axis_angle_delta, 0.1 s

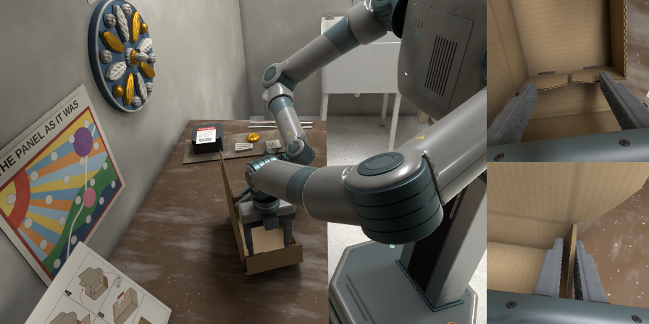R 617 -121 51, 82 -1 -57, -2 -100 0, 15. L 577 102 80, 1 -1 -100, -100 2 -1, 87. Base. Camera 709 668 820, -13 -78 -61, -97 24 -10

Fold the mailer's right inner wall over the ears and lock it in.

right position: 0.2 -0.1 -0.6; rotation: -0.97 0.21 -0.13 0.4; gripper: 0.7
left position: -0.4 0.3 -1.6; rotation: 0.23 -0.97 0.11 1.0; gripper: 8.8
base: 0.0 0.0 0.0
